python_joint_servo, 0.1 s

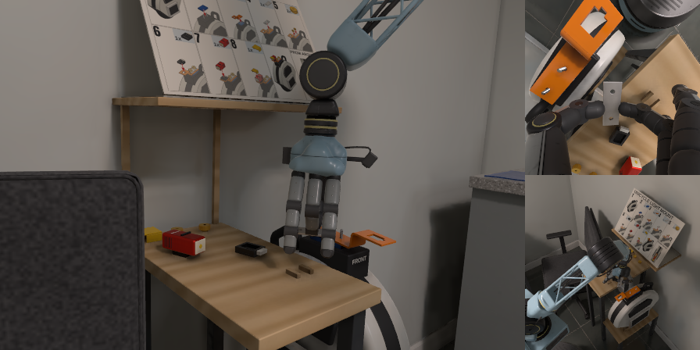R joints 39 45 40 112 -41 40 -89, 663 -71 849, -1 5 -100, -43 90 5, 20, tips 0 -24 157, 30 103 173, 0 19 161, -30 97 175. Torso joints 488. Base. Camera 308 559 1059, 60 -79 -15, -79 -61 3
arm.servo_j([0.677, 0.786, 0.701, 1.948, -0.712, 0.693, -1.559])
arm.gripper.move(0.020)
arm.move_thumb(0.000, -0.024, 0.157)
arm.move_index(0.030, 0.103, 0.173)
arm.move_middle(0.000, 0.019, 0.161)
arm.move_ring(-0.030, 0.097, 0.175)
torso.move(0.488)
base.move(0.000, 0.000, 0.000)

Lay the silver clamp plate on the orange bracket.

arm.servo_j([0.673, 0.769, 0.619, 1.912, -0.622, 0.665, -1.342])
arm.gripper.move(0.005)
arm.move_thumb(0.000, -0.018, 0.155)
arm.move_index(0.030, 0.101, 0.174)
arm.move_middle(0.000, 0.010, 0.157)
arm.move_ring(-0.030, 0.096, 0.176)
